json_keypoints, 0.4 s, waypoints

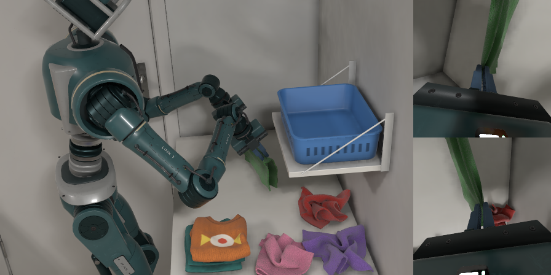R 509 -80 912, 53 11 -84, 85 -3 53, 7. L 513 107 908, 51 -13 -85, -86 2 -52, 4. Base. Camera -25 -1564 1845, 20 85 -48, 96 -27 -8
{"right": {"points": [446.4, -92.9, 1013.4, 498.1, -79.6, 905.2, 520.7, -80.4, 919.1]}, "left": {"points": [451.9, 122.9, 1009.9, 502.5, 107.6, 901.5, 523.5, 107.1, 914.1]}, "base": [0.0, 0.0, 0.000]}

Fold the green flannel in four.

{"right": {"points": [430.9, -94.6, 992.7, 488.0, -81.1, 887.3, 507.9, -81.8, 900.7]}, "left": {"points": [436.6, 125.3, 991.3, 492.4, 109.7, 885.7, 510.6, 109.0, 897.6]}}
